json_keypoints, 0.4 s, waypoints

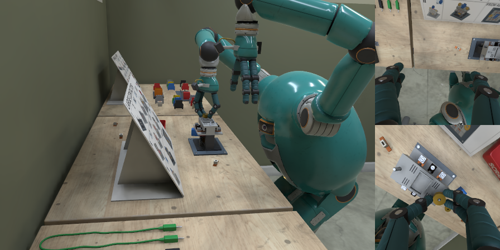R 399 2 120, -1 -1 -100, 65 -76 0, 19, tips 0 -17 145, 12 19 146, -12 20 147. L 375 315 275, 0 0 -100, 0 -100 0, 126, tips 0 75 145, 12 -74 147, -12 -74 147. Base. Camera 639 1083 443, -15 -94 -32, -99 14 3
{"right": {"points": [399.5, 3.6, 239.9, 386.1, 17.2, 119.8, 411.5, -12.5, 120.0], "thumb": [0.0, -17.0, 144.8], "index": [11.5, 18.8, 146.4], "middle": [-11.5, 19.7, 146.6]}, "left": {"points": [374.7, 315.1, 394.6, 374.9, 242.3, 274.5, 374.7, 388.4, 274.8], "thumb": [0.0, 75.1, 145.4], "index": [11.5, -74.1, 146.5], "middle": [-11.5, -74.1, 146.5]}, "base": [0.0, 0.0, 0.000]}

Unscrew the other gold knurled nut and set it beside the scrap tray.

{"right": {"points": [398.2, 1.8, 239.8, 386.8, 1.8, 119.8, 409.3, -0.1, 119.8], "thumb": [0.0, -7.1, 141.6], "index": [11.5, 11.1, 144.2], "middle": [-11.5, 12.9, 144.4]}, "left": {"points": [374.3, 315.2, 394.9, 374.5, 242.4, 274.8, 374.3, 388.5, 275.1]}, "base": [0.0, -0.1, 0.000]}
